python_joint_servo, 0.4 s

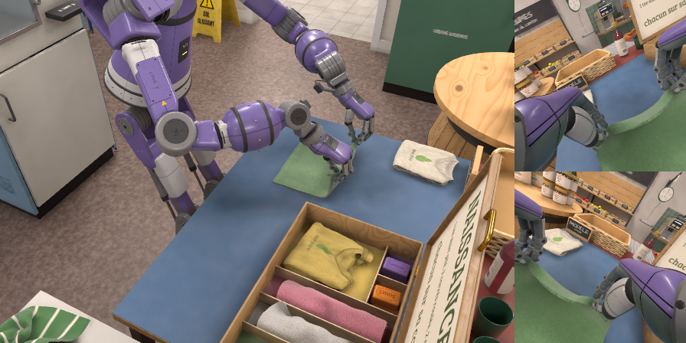R joints 57 29 -55 92 22 -59 51, 565 -74 875, 8 16 -98, 99 7 9, 0, tips 18 43 123, 22 60 126, 4 56 125, -12 51 121. L joints 58 32 -56 93 23 -57 53, 565 87 876, 9 -16 -98, -99 7 -10, 0, tips 18 -42 124, 22 -58 126, 4 -55 125, -12 -50 122. Torso joints 490. Base. Camera 787 -1004 1699, -33 67 -66, 89 45 0
right.servo_j([0.998, 0.510, -0.954, 1.605, 0.387, -1.028, 0.897])
right.gripper.move(0.000)
right.move_thumb(0.018, 0.043, 0.123)
right.move_index(0.022, 0.060, 0.126)
right.move_middle(0.004, 0.056, 0.125)
right.move_ring(-0.012, 0.051, 0.121)
left.servo_j([1.006, 0.552, -0.974, 1.619, 0.402, -1.003, 0.917])
left.gripper.move(0.000)
left.move_thumb(0.018, -0.042, 0.124)
left.move_index(0.022, -0.058, 0.126)
left.move_middle(0.004, -0.055, 0.125)
left.move_ring(-0.012, -0.050, 0.122)
torso.move(0.490)
base.move(0.000, 0.000, 0.000)

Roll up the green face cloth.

right.servo_j([0.934, 0.465, -0.950, 1.501, 0.186, -0.848, 0.953])
right.move_thumb(0.018, 0.060, 0.115)
right.move_index(0.020, 0.044, 0.120)
right.move_middle(0.004, 0.049, 0.122)
left.servo_j([0.955, 0.513, -0.989, 1.509, 0.209, -0.817, 0.984])
left.move_thumb(0.018, -0.062, 0.114)
left.move_index(0.020, -0.042, 0.120)
left.move_middle(0.004, -0.049, 0.122)
